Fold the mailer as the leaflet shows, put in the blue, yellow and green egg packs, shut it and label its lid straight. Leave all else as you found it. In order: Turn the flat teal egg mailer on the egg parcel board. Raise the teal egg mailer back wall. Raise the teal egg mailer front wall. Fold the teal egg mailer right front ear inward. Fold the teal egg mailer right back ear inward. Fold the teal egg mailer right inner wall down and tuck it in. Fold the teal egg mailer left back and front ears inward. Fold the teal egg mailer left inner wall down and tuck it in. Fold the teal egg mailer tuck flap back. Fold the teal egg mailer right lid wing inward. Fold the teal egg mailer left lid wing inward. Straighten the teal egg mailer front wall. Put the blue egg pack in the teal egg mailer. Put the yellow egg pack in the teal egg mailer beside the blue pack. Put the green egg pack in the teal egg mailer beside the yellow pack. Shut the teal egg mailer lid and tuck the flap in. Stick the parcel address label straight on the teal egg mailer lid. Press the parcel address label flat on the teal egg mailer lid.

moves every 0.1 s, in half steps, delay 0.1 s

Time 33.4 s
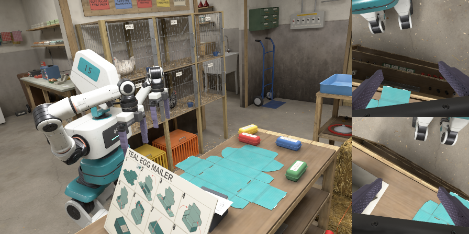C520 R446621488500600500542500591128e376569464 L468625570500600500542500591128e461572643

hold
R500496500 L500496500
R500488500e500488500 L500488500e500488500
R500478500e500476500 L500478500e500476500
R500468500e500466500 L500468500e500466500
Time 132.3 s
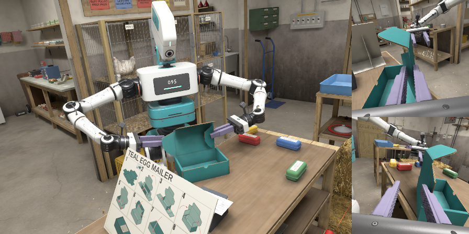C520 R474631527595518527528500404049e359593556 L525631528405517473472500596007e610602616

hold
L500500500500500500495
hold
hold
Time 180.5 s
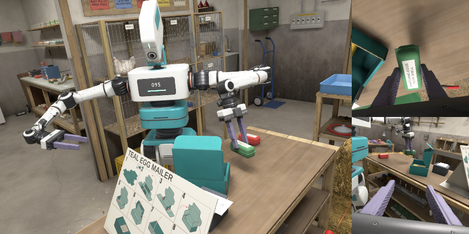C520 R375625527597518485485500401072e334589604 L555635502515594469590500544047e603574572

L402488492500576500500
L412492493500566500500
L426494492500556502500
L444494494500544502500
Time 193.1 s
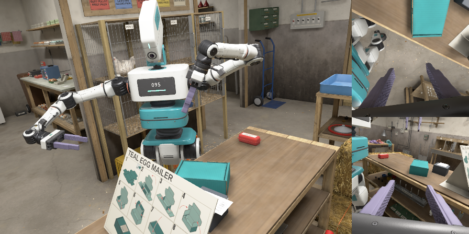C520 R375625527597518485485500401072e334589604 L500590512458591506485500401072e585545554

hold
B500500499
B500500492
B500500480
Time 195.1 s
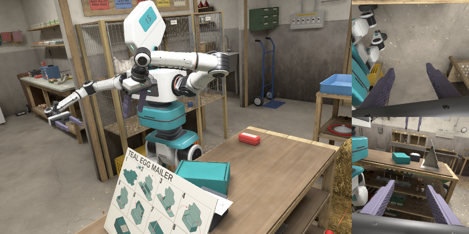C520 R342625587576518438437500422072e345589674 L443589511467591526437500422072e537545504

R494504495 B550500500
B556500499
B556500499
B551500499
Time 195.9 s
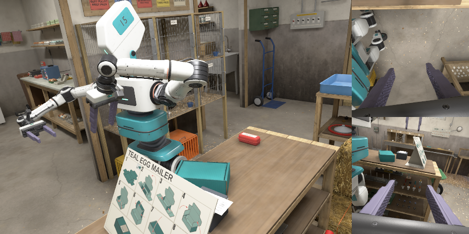C520 R316625555577518438437500422072e320589643 L417590480467591527437500422072e512545474

B498500521
B499500538
R501502494 L501502494 B500500551
L502502496 B500500561
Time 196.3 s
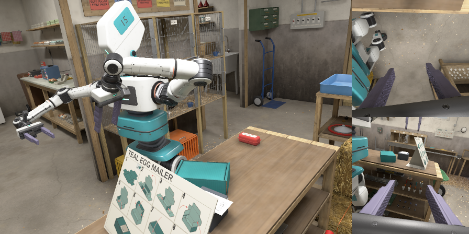C520 R319625545581518444443500418072e314589630 L426590478465591524443500418072e523545481

B501500566
R502498500 B501500566
L500500500 B500500561
B500500552
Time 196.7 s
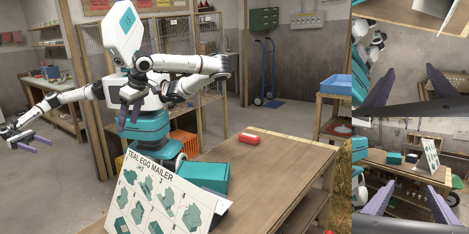C520 R330625521591518462461500408072e308589603 L448590476461591517461500408072e543545498

B500500539
R498500502 L498500500 B500500523
R496502502
L496500500
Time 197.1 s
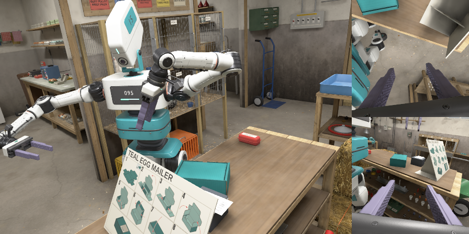C520 R337625509594518471470500404072e307589592 L459590477459590513470500405072e549545506

R498500502
hold
hold
hold
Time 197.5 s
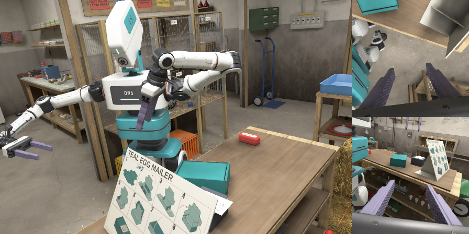C520 R336625510594518471470500405072e307589592 L458590477460591513470500405072e549545506

hold
L512508479502490504494
L527516456501480508500
L543526432503470512500
L553534415504460517500
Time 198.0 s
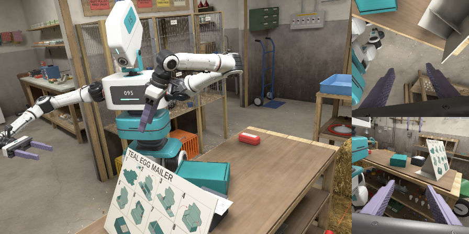C520 R336625510594518471470500405072e307589592 L461591472456589510477500403072e551548507

L564542408506454519500
L570544407506452521500
L573546411508452525500
L579548416509454527500
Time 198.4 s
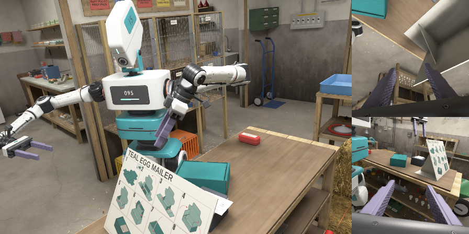C520 R336625510594518471470500405072e307589592 L474600453443582498510504401066e560560511

L582550422513454527500
L586552428515454530500
L589554437515456532500
L592554445515458534500
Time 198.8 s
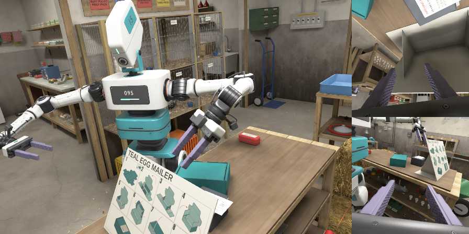C520 R336625510594518471470500405072e307589592 L494613434428567481544522413066e567572518

L595556451516460536500
L599558460518462536500
L600560468518466538500
L601560474518468538500
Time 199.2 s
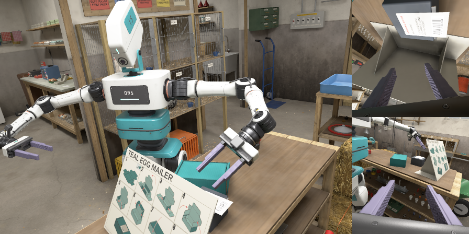C520 R337625510594518471470500405072e307589592 L513623425421552468557544431066e568576520

L596558482518470538500
L590552487516474536500
L573542491513480529500
L555532494510486521500
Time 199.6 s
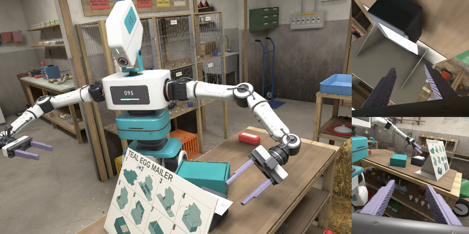C520 R337625510594518471470500405072e307589592 L536638420416532455552571453066e562585511

L530518497507492513500
L510506499
hold
hold
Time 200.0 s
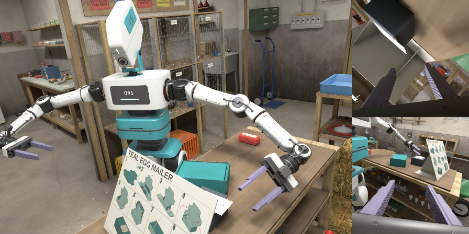C520 R337625510594518471470500405072e307589592 L542641420416527453549577458066e559591507

L481506492500500500474
L461514486
L449518483
L447518487
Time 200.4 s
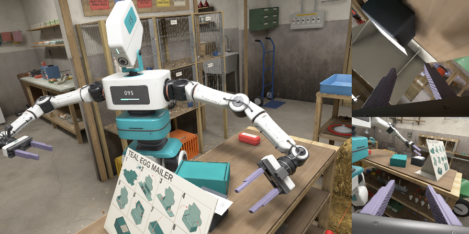C520 R337625510594518471470500405072e307589592 L536643418416527453548577458043e559590507

L452514499
L461508510
L470504519
L474502519
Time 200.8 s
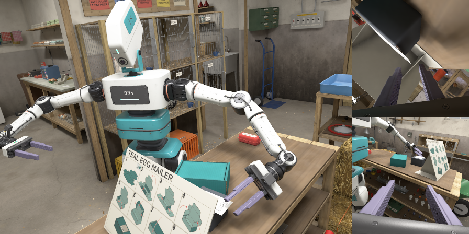C520 R337625510594518471470500405072e307589592 L527645418416527452549577458040e561587510

L485502513
hold
hold
L502500500500500500480
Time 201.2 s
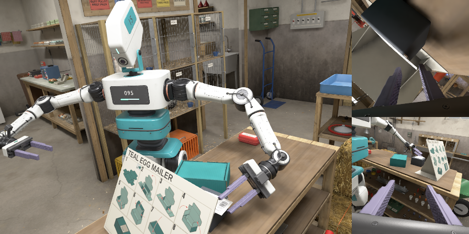C520 R337625510594518471470500405072e307589592 L524646421416527452549577458040e564586513

hold
hold
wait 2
L498500502
hold
